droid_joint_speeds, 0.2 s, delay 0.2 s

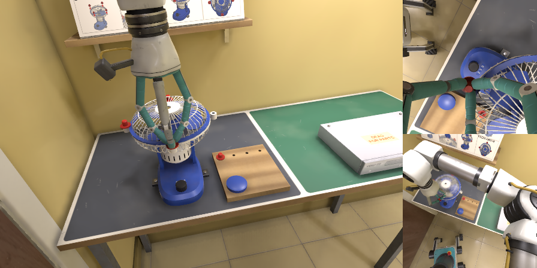R joints 84 35 -90 91 -97 87 -97, 528 -91 188, 1 -1 -100, 89 -45 1, 7, tips 0 -11 198, 8 5 198, -8 6 198. Torso joints 419. Base. Camera 182 62 454, 69 -45 -57, -59 -80 -8

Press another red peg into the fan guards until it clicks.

[0.03, 0.00, 0.02, 0.00, 0.03, 0.04, 0.04, 0.93, 0.000, 0.000, 0.000, 0.000, 0.000, 0.000, 0.000, 0.000, 0.000, 0.000, 0.000, 0.000, 0.00]
